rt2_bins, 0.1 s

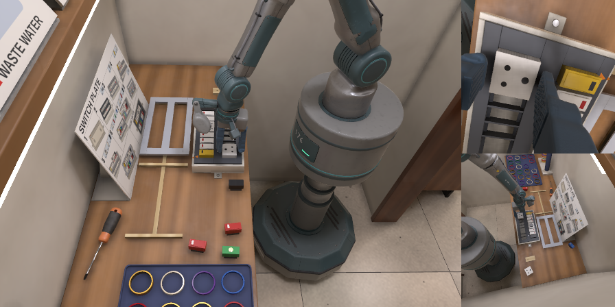R 465 -30 921, 9 -3 -100, 91 -40 9, 52. Base. Camera 766 616 1731, -30 -57 -76, -91 42 4

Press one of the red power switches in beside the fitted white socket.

0 131 135 131 128 128 130 109 128 128 128
